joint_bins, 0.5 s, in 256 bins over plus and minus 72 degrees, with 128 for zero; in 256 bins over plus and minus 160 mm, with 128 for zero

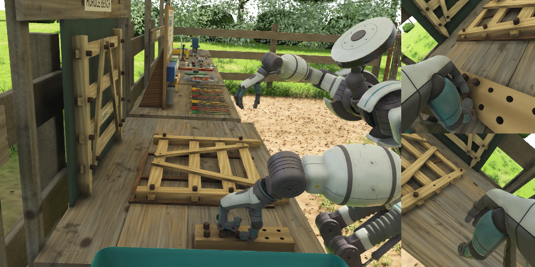R joints 144 100 -90 135 84 -71 27, 528 -424 159, -1 0 -100, 98 17 -1, 52, tips 21 22 153, 30 94 155, 5 94 155. L joints 102 86 -68 87 112 -56 -40, 695 634 32, 2 -1 -100, -83 55 -2, 4, tips 24 -40 133, 27 -73 135, 9 -55 87. Torso joints 275. Base. Camera 834 1540 588, -3 -96 -29, -100 2 5

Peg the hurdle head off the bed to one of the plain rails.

128 128 128 128 128 128 128 111 128 128 128 128 128 128 128 128 128 130 128 131 128 126 123 131 0 128 128 128 128 128 128 128 128 125 128 128 128 128
